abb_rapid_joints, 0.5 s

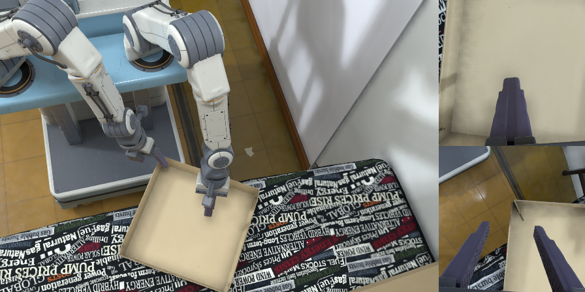R joints -47 38 126 65 9 16, 527 131 75, 5 26 -97, 53 81 24, 62. L joints 14 41 121 74 11 72, 704 248 69, 29 -12 -95, -37 -93 0, 0. Torso joints 660. Camera 1038 101 1247, -40 17 -90, 26 96 7
T_ROB_R: MoveAbsJ [-47.1,37.6,125.8,65.3,8.8,15.6], vmax, fine, tool0;
T_ROB_R: g_MoveTo 62.0;
T_ROB_L: MoveAbsJ [14.4,40.8,121.2,73.7,11.1,71.9], vmax, fine, tool0;
T_ROB_L: g_MoveTo 0.0;
Set_torso [660.2];

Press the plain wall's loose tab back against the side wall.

T_ROB_R: MoveAbsJ [-48.2,43.3,123.6,89.0,7.8,-7.2], vmax, fine, tool0;
T_ROB_L: MoveAbsJ [14.7,49.0,119.6,106.9,11.3,37.9], vmax, fine, tool0;
